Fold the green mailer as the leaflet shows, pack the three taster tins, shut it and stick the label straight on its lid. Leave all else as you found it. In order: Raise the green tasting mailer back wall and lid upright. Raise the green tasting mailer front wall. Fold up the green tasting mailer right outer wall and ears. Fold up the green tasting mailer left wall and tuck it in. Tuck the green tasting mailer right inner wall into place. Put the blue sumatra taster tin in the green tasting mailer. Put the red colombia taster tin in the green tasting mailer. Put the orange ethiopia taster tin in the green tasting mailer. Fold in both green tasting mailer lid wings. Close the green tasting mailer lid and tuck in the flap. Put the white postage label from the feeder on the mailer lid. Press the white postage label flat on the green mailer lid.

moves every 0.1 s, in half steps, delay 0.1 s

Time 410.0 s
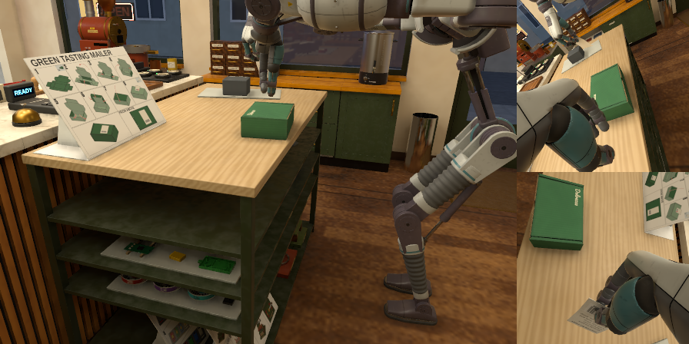C523 R502543650529587540444549434000t521549653i530565655m506567654e577508724 L507547508500600500506500400025t522465653i530419655m506420655e609493445

R523504433503440495500
R523506433504440496500
R523508433506440496500e476494454
R524510431509440500500e477470457
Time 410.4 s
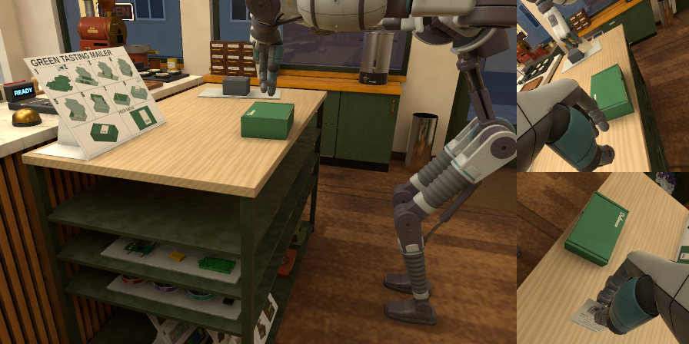C523 R506544637512585551478552418000t521549653i530565655m506567654e572509715 L507547508500600500506500400025t522465653i530419655m506420655e609492445

R524512429512442506500e480454461
R524514429515442510500e480464459
R524518429517444511500e481482457
R524520431518444513500
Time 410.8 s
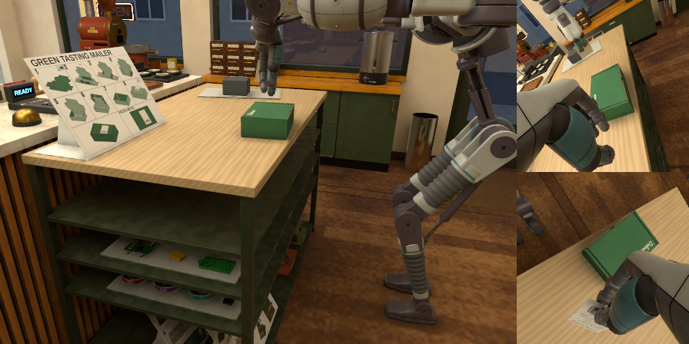C523 R510546623485579559510560421000t521549653i530565655m506567654e568502707 L507547508500600500506500400025t522465653i530419655m506420655e609492445

R522520430518444513500 L493502519500502500500
R524520431518442513500 L482508549502508501500
R524520431518444513500 L472514573503512499500
R521522432518444513500 L466516581503514499500
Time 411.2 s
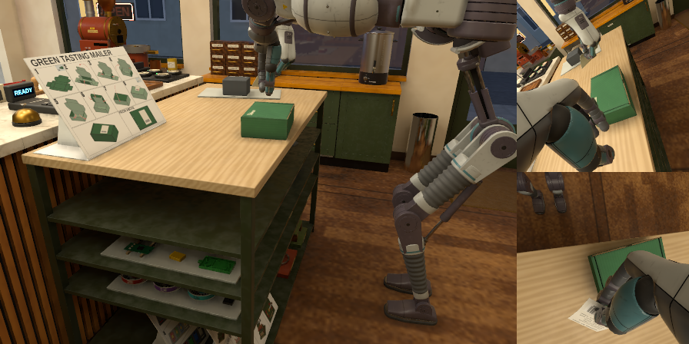C523 R513550609454569556532572438000t521549653i530565655m506567654e564500697 L505548514500600501503501400025t522465653i530419655m506420655e606498446

R521522432519444512500e487484455 L465516583502514501500
R521520432519442512500e489482456 L468516585502514501500
R523516433518442513500e490482457 L471514584502514501500
R523518433516442513500 L469512583502514501500
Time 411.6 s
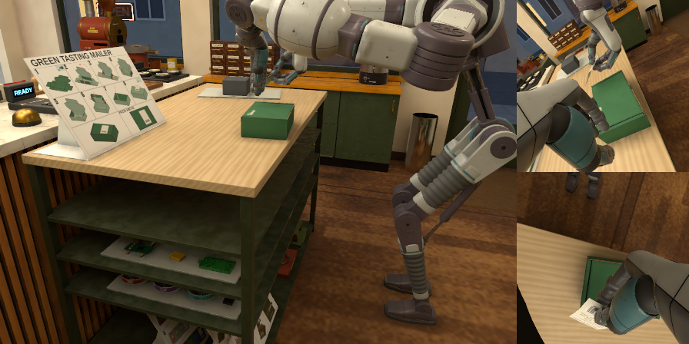C523 R516553594428557540545582464000t521549653i530565655m506567654e561498688 L498551531500600502493502400025t522465653i530419655m506420655e590521455

R522518439516448513500e492500462 L469514583502514501500
R517516448513456509500e494512472 L467516582502514501500
R511512465508470506500e496510485 L475512563500510500500
R504504484504484502500e499502493 L487506534
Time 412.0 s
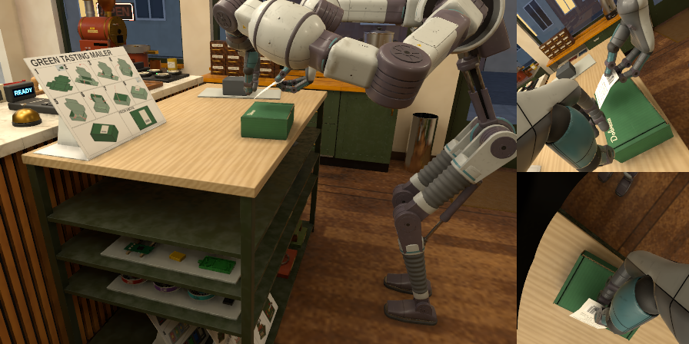C523 R519556582414548519547588489000t521549653i530565655m506567654e560497680 L492554548501600504483504401025t522465653i530419655m506420655e576533467

R502500496502496501500e500500500
hold
Rt502511497m500497499 L501500498502500501500
hold
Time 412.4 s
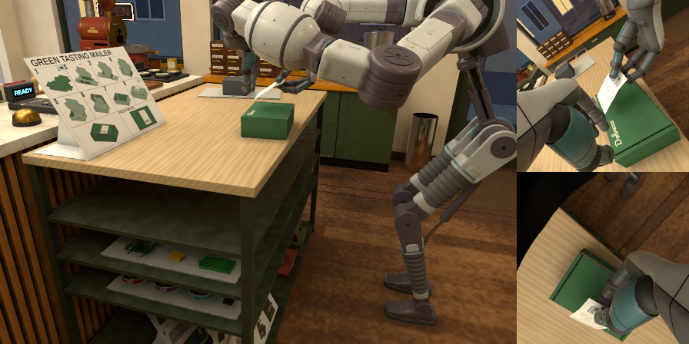C523 R520557581413547516546588492000t521549653i530565655m506567654e560498679 L491554550501600503482503402025t522465653i530419655m506420655e573535471

hold
R499500502 L500500500
R499500502
R498500504 L498500499
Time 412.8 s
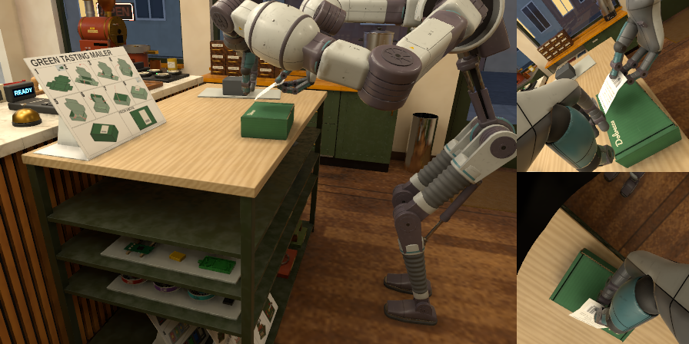C523 R519557581413547516546588492000t522549653i530565655m506567654e560498679 L491554550500600504482504402025t522465653i530419655m506420655e573535471

hold
hold
L500500500
hold
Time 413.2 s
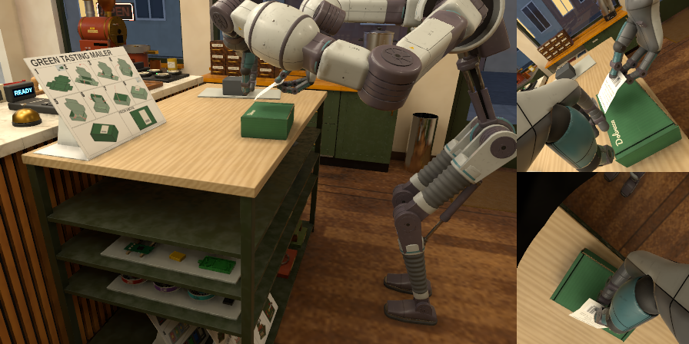C523 R519557581413547516546588492000t522549653i530565655m506567654e560498680 L491554550500600504482504402025t522465653i530419655m506420655e573535471

R498502499498500499500 L504502506
R487516503492504494500 L511512541
R477532506486506488500 L519526581
R481540506 L525534607e480528530
R496538504495502497500 L526532609
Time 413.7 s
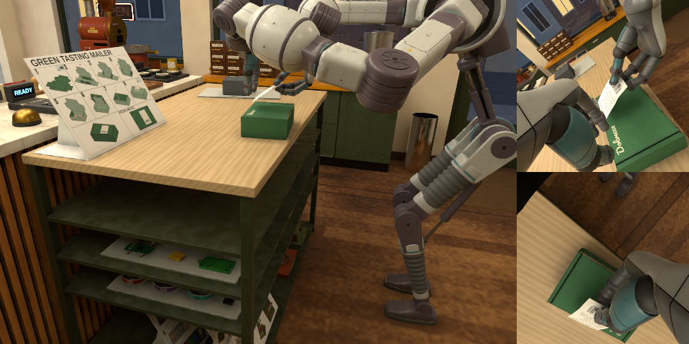C523 R517560581416551516550586486000t522549653i530565655m506567654e560501682 L493557557500600504482504402025t522465653i530419655m506420655e572537473

R510540498497500496500 L527530606
R513540496498500495500 L529534598
R510530498498500495500 L522546563
L515558523
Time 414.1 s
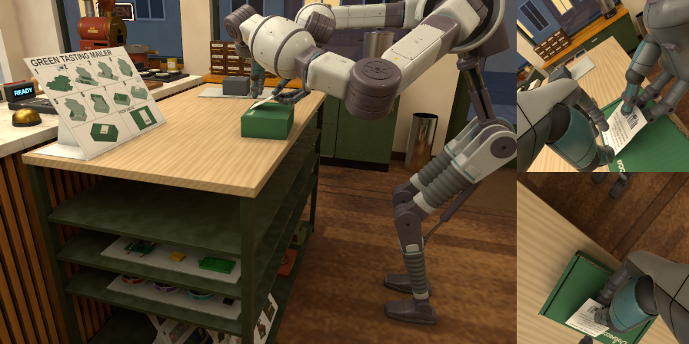C523 R518568581418554515552584484000t522549653i530565655m506567654e560507682 L498564579501600503482503402025t522465653i530419655m506420655e567544481

L507550499
L504534496
L499522497
R500500500 L500520500
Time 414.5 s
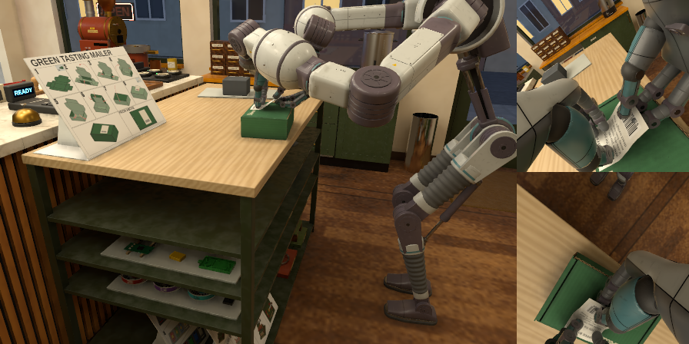C523 R518570581418555515553583483000t522549653i530565655m506567654e560508683 L500573582500600503482504402025t522465653i530419655m506420655e569548481

L500522500t499501500
hold
hold
hold
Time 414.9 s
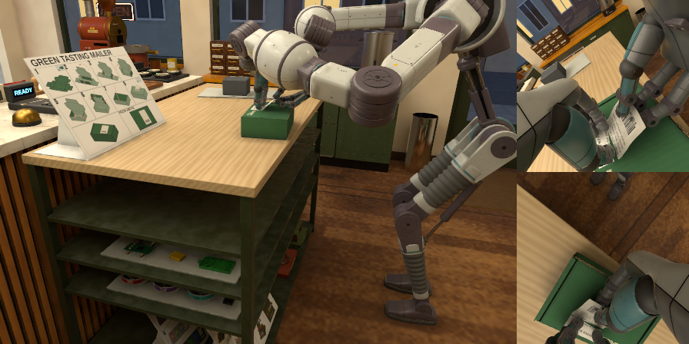C523 R518570581418555515553583483000t522549653i530565655m506567654e560508682 L500573582500600503483503402024t522464653i530419655m506420655e569548481

Rt501506498i499496498m500498499 Lt498502501
Rt501500500i500499500m500499500
Rt500499500i500501500m500501500
Rm500501500 Lt498503501
